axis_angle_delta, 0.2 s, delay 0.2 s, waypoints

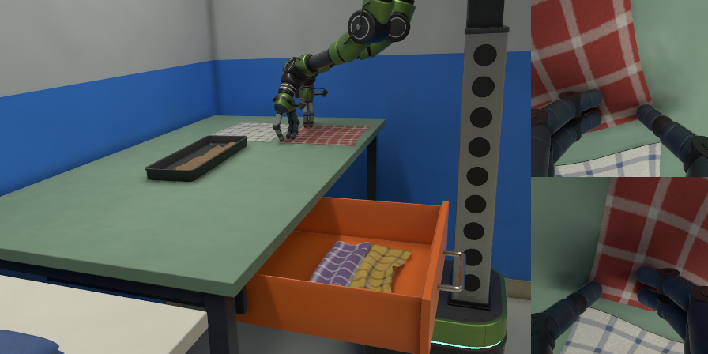R 526 -170 819, 0 0 -100, -41 91 0, 32, tips 0 -25 145, 12 24 147, -12 24 147. L 522 96 820, 0 1 -100, 33 94 0, 32, tips 0 25 145, 12 -24 146, -12 -24 147. Base. Camera -102 1796 1204, 37 -88 -28, -93 -37 -5

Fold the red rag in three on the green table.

right position: 0.0 0.1 -0.4; rotation: 0.36 -0.31 0.88 0.3; gripper: 3.2; thumb: 0.0 -0.1 0.1; index: 0.0 0.0 0.0; middle: 0.0 0.0 0.0
left position: 0.0 0.1 -0.5; rotation: 0.03 -0.59 0.81 0.3; gripper: 3.2; thumb: 0.0 0.0 0.0; index: 0.0 0.0 0.0; middle: 0.0 0.0 0.0
base: 0.0 0.0 0.0
